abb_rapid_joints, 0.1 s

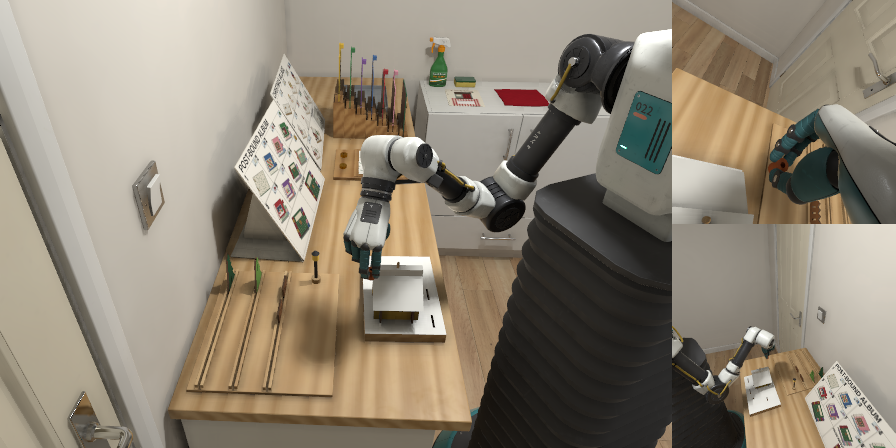R joints 13 11 119 39 -101 -33, 441 -188 181, 1 0 -100, 63 77 0, 7, tips 15 35 124, 23 55 125, 5 58 125, -10 42 56, -22 41 51. Torso joints 457. Base. Camera 793 474 810, -31 -76 -57, -92 38 0
MoveAbsJ [13.2,10.8,118.6,38.8,-101.0,-32.6], vmax, fine, tool0;
g_MoveTo 6.6;
Set_thumb [14.7,34.7,124.1];
Set_index [23.4,54.5,125.3];
Set_middle [5.5,58.2,124.8];
Set_ring [-10.1,42.1,56.4];
Set_little [-21.7,41.4,51.2];
Set_torso [456.6];
Set_base [0.0,0.0,0.0];

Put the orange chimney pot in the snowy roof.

MoveAbsJ [5.6,23.2,129.4,49.8,-97.6,-23.6], vmax, fine, tool0;
g_MoveTo 0.0;
Set_thumb [16.2,45.8,120.2];
Set_index [22.5,49.3,123.3];
Set_middle [5.8,53.1,122.6];
Set_ring [-10.3,42.3,56.4];
Set_little [-21.2,40.7,51.3];
Set_base [-0.1,0.1,0.0];
